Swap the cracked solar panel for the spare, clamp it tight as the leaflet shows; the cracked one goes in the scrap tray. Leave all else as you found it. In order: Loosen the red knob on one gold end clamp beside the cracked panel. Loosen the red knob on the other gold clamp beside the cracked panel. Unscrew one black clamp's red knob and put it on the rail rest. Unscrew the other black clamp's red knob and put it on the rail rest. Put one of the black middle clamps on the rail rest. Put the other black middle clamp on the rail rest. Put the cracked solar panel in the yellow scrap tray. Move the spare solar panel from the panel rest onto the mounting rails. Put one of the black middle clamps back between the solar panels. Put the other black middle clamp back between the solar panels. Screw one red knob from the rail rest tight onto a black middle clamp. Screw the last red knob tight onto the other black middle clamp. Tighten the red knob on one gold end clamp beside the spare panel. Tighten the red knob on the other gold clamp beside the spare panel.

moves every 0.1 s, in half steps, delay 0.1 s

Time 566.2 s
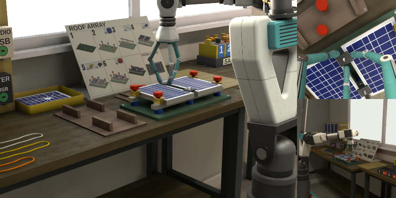C516 R517612698500600500595500469036t500474699i518509698m477513699e606534700

Ri504503501
Rt500499500
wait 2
R498484498
R498470498
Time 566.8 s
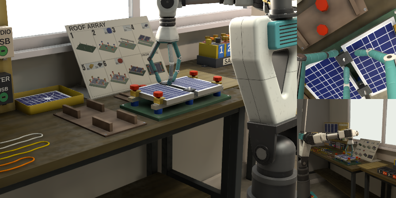C516 R517612698500600500595500469045t500471699i525514699m475514699e606534700

R498456498
R500452498
R501454496
R498460498500496500500
